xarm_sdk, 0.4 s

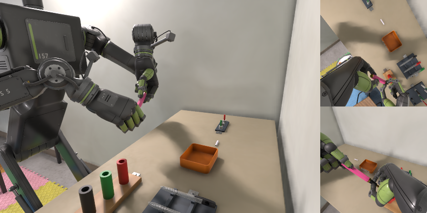R 480 -56 903, -8 55 -83, 99 14 -1, 0, tips 18 36 105, 19 55 107, 7 43 71, -10 40 63, -21 39 57. L 469 20 964, 12 -81 -57, -8 -58 81, 1, tips 16 -35 123, 16 -57 124, 7 -45 63, -10 -43 56, -22 -42 51. Base. Camera 786 -435 1087, -47 84 -27, 88 48 -4
right.set_servo_cartesian([479.6, -55.7, 903.3, -179.4, -34.1, 97.6])
right.set_gripper_position(0)
right.move_thumb(17.9, 35.6, 105.2)
right.move_index(18.8, 54.9, 107.5)
right.move_middle(6.8, 43.4, 70.6)
right.move_ring(-10.0, 40.4, 62.6)
right.move_little(-21.0, 39.4, 56.8)
left.set_servo_cartesian([469.1, 19.5, 963.6, 125.3, -7.6, 3.1])
left.set_gripper_position(12)
left.move_thumb(15.9, -34.8, 123.5)
left.move_index(16.2, -57.4, 124.3)
left.move_middle(6.7, -44.9, 62.7)
left.move_ring(-10.2, -43.0, 56.3)
left.move_little(-22.2, -41.6, 50.9)
base.move(0.0, 0.0, 0.0)

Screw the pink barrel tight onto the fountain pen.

right.set_servo_cartesian([479.3, -55.4, 903.5, -179.4, -34.1, 97.6])
right.move_thumb(19.8, 52.0, 96.5)
right.move_index(22.8, 39.0, 97.4)
right.move_middle(6.8, 43.4, 66.4)
right.move_ring(-9.9, 40.4, 58.6)
right.move_little(-20.9, 39.7, 54.2)
left.set_servo_cartesian([470.2, 21.1, 963.9, 137.7, -41.7, -27.1])
left.set_gripper_position(0)
left.move_thumb(17.8, -56.5, 114.6)
left.move_index(20.3, -36.4, 114.5)
left.move_middle(6.6, -45.0, 63.1)
left.move_ring(-10.4, -43.2, 56.2)
left.move_little(-21.8, -41.6, 50.8)
base.move(0.0, 0.1, 0.0)
